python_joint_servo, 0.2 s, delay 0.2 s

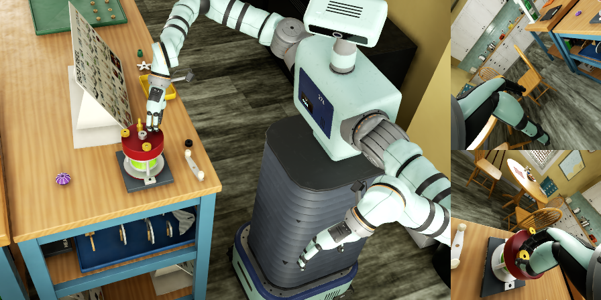R joints 93 70 -76 106 109 -58 24, 535 -144 157, -1 -1 -100, 66 75 -1, 15, tips 14 29 103, 20 56 105, 6 58 105. L joints -26 83 65 123 122 -100 53, 355 449 249, 0 0 -100, -100 0 0, 81, tips 13 10 103, 18 -89 104, 3 -90 105. Torso joints 213. Base. Camera 842 876 1188, -32 -61 -73, -92 39 8
right.servo_j([1.622, 1.228, -1.325, 1.844, 1.909, -1.016, 0.415])
right.gripper.move(0.015)
right.move_thumb(0.014, 0.029, 0.103)
right.move_index(0.020, 0.056, 0.105)
right.move_middle(0.006, 0.058, 0.105)
left.servo_j([-0.462, 1.456, 1.139, 2.142, 2.121, -1.741, 0.924])
left.gripper.move(0.081)
left.move_thumb(0.013, 0.010, 0.103)
left.move_index(0.018, -0.089, 0.104)
left.move_middle(0.003, -0.090, 0.105)
torso.move(0.213)
base.move(0.000, 0.000, 0.000)

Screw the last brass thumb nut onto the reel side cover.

right.servo_j([1.637, 1.237, -1.360, 1.862, 1.863, -0.981, 0.469])
right.gripper.move(0.020)
right.move_thumb(0.015, 0.026, 0.103)
right.move_index(0.020, 0.057, 0.105)
right.move_middle(0.006, 0.060, 0.105)
left.servo_j([-0.461, 1.457, 1.128, 2.146, 2.111, -1.732, 0.924])
torso.move(0.215)
